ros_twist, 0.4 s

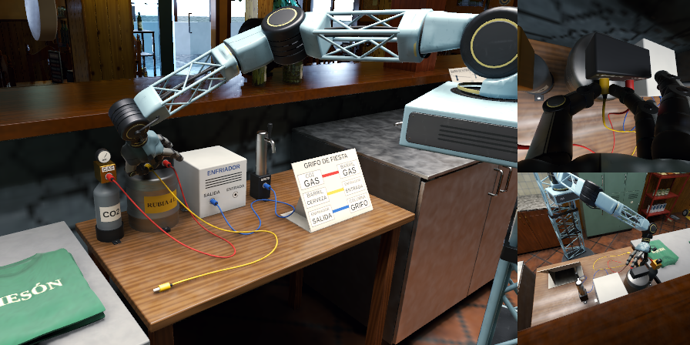R 949 149 227, 40 -56 -72, -37 -82 44, 10, tips 0 -16 174, 30 94 177, 0 17 177, -30 95 177. Base. Camera -38 1040 716, 51 -78 -36, -83 -55 3

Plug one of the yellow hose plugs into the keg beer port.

twist: {linear: {x: -0.005, y: 0.003, z: 0.000}, angular: {x: 0.00, y: 0.00, z: 0.00}}
gripper: {position: 0.010}
thumb: {thumb_x: 0.000, thumb_y: -0.073, thumb_z: 0.039}
index: {index_x: 0.000, index_y: 0.000, index_z: 0.000}
middle: {middle_x: 0.000, middle_y: 0.118, middle_z: 0.074}
ring: {ring_x: 0.000, ring_y: 0.000, ring_z: 0.000}
cmd_vel: {linear: {x: 0.000, y: 0.000}, angular: {z: 0.000}}
